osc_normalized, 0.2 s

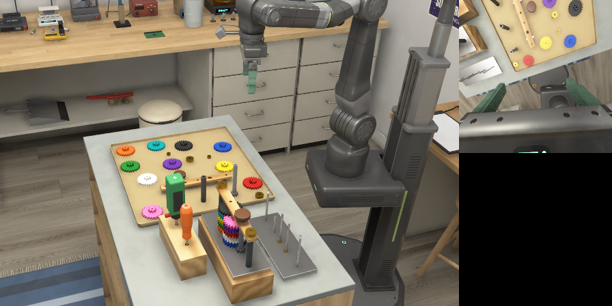R 425 138 352, 0 0 -100, 0 -100 0, 110. Base. Camera 648 1640 1084, -10 -83 -55, -99 9 3

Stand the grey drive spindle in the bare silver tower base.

[0.000, 0.003, 0.000, 0.000, 0.000, 0.000, -1.00, 0.054, -0.046, 0.029]
